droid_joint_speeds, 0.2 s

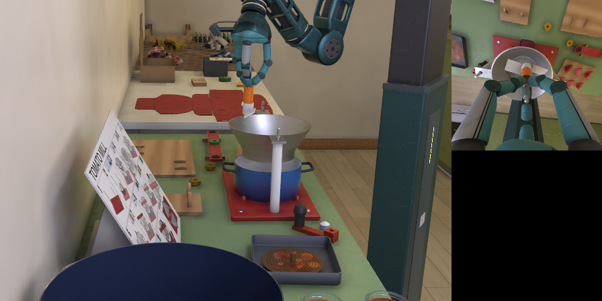R joints -61 8 129 28 -105 150, 201 320 1061, 1 1 -100, 28 -96 0, 6, tips 0 -12 152, 10 6 152, -10 6 152. Torso joints 820. Base. Camera -557 1666 1356, 50 -82 -30, -85 -53 2

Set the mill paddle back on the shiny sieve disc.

[-0.26, -0.40, 0.28, 0.10, 0.06, -0.17, 1.00, 0.000, 0.000, 0.000, 0.000, 0.000, 0.000, 0.000, 0.000, 0.000, 0.000, 0.000, 0.000, 0.00]
